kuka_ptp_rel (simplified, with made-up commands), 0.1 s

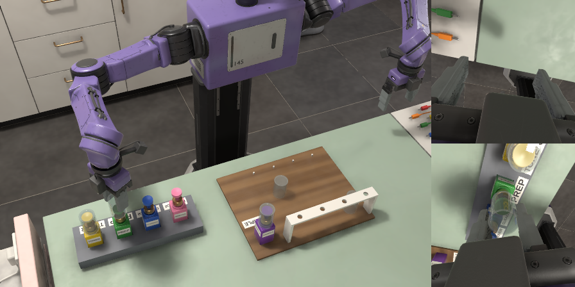R joints 111 77 83 75 -41 -131 110, 481 -565 1029, 0 0 -100, -90 -43 0, 38. L joints 152 69 31 117 -42 -101 67, 432 339 981, 0 0 -100, 0 -100 0, 94. Torso joints 711. Base. Camera 1214 -629 1971, -62 28 -73, 41 91 0

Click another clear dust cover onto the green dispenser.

R: PTP_REL {A1 -0.49, A2 0.34, A3 -0.34, A4 0.38, A5 -0.77, A6 1.33, A7 -0.78}
R: GRIP(27.8)
